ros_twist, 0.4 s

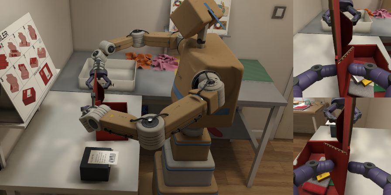R 492 -64 967, -5 94 -34, 100 4 -3, 18, tips 0 -20 130, 0 15 129. L 486 90 967, 2 -94 -34, -100 -4 4, 13, tips 0 17 128, 0 -12 128. Base. Camera 351 1181 1680, -7 -85 -52, -100 5 6

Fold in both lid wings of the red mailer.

right_twist: {linear: {x: -0.016, y: -0.015, z: 0.001}, angular: {x: 0.00, y: 0.00, z: 0.00}}
right_gripper: {position: 0.038}
right_thumb: {thumb_x: 0.000, thumb_y: -0.022, thumb_z: 0.000}
right_index: {index_x: 0.000, index_y: 0.014, index_z: 0.001}
left_twist: {linear: {x: -0.017, y: 0.015, z: 0.001}, angular: {x: 0.00, y: 0.00, z: 0.00}}
left_gripper: {position: 0.040}
left_thumb: {thumb_x: 0.000, thumb_y: 0.030, thumb_z: 0.006}
left_index: {index_x: 0.000, index_y: -0.032, index_z: 0.009}
cmd_vel: {linear: {x: 0.000, y: 0.000}, angular: {z: 0.000}}
